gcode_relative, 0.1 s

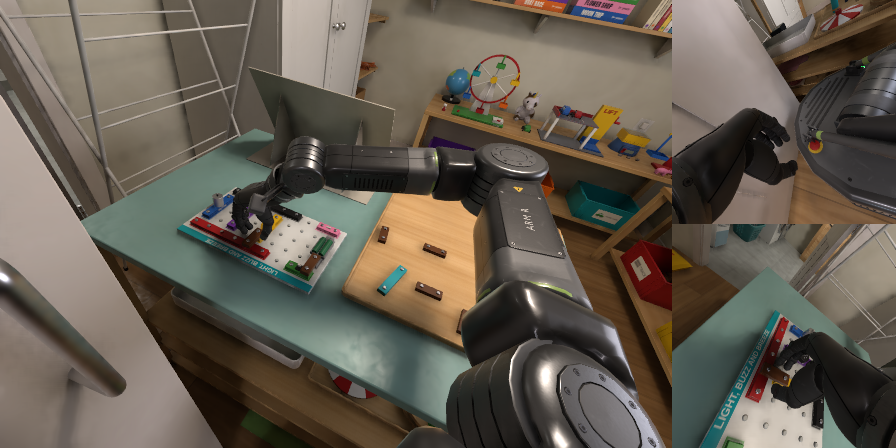R 546 -287 813, 0 0 -100, 95 31 0, 28, tips 15 25 124, 24 68 126, 7 68 125, -10 41 64, -22 40 56. L 23 255 439, 5 -17 -99, -84 53 -13, 31, tips 15 -23 124, 21 -70 126, 4 -70 125, -12 -71 122, -28 -73 109. Base. Head -45 34. Camera 151 -63 1247, 47 -59 -66, -69 -71 14

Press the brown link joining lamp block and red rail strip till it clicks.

T1 G91 G1 X-3.8 Y-1.1 Z-0.5 A0.0 B0.0 C0.0 S28.6
T2 G91 G1 X0.0 Y0.0 Z0.0 A0.0 B0.0 C0.0 S31.0
